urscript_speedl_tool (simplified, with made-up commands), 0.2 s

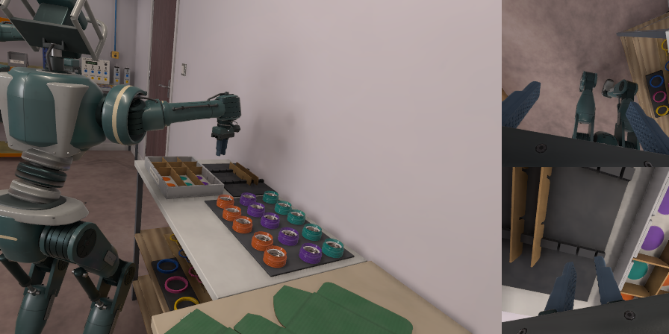R -79 391 1410, 0 100 0, -55 0 -84, 25. L -737 198 1332, 0 100 0, 99 0 -10, 110. Base. Camera 499, 4 30 95, 99 -15 0

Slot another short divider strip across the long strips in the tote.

right: speedl(in_tool([0.052, -0.116, -0.007, 0.00, -0.01, 0.74]), a=5)
right: rq_move(197)
left: speedl(in_tool([0.000, 0.000, 0.000, 0.00, 0.00, 0.00]), a=5)
left: rq_move(0)
set_base([0.000, 0.000, 0.00])
